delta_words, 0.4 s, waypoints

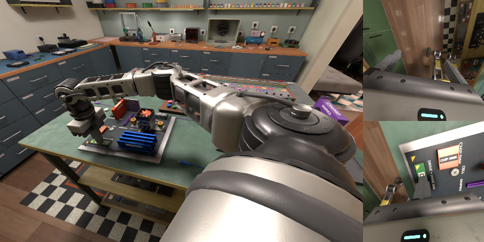R -323 392 355, 0 100 0, 19 0 98, 0. L -499 120 -204, 0 100 0, 57 0 82, 110. Base. Head -55 40. Camera 438, 0 64 77, 100 0 0

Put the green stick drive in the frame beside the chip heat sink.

R right 2 up 20 tipaway 0 open 1 L left 1 away 1 tipaway 0 B500500500
